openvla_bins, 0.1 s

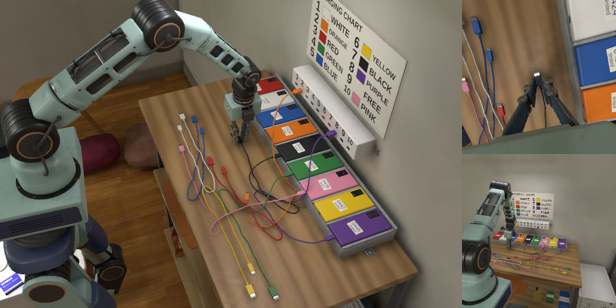R 28 -55 1550, -5 60 80, 92 -28 26, 15. Base. Camera 1087, -1 -70 -71

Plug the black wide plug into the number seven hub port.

128 125 125 128 128 128 1 128 128 128
